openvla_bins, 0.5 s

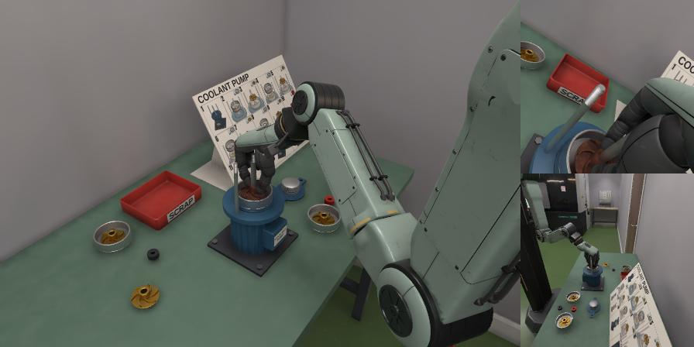R -13 21 836, -4 80 60, -70 -45 56, 6, tips 18 39 148, 21 74 149, 8 54 77, -13 51 67. Camera 678, 1 -82 -58

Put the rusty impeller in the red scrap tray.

128 78 93 128 128 128 0 129 128 128 128 128 128 128 128 128 128 128 128
